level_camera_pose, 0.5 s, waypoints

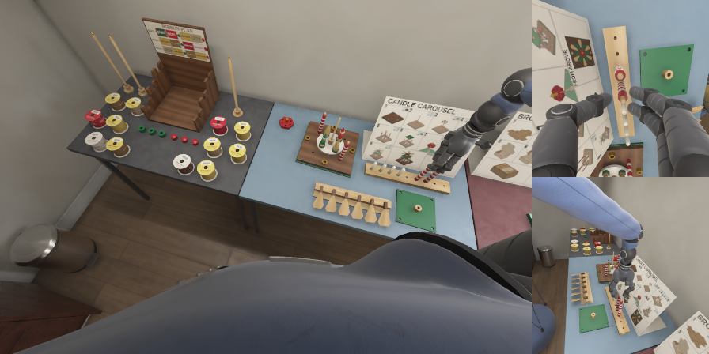R 686 771 494, -1 100 -3, -45 -3 -89, 27, tips 0 -26 176, 15 24 178, -15 24 178. Base. Camera 933, -1 88 48, 100 1 0
R672693374499600497455497411027t500500500i500500500m500500500 B500500500

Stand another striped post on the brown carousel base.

R672698373499600497455497411017t500504499i500496499m500496499
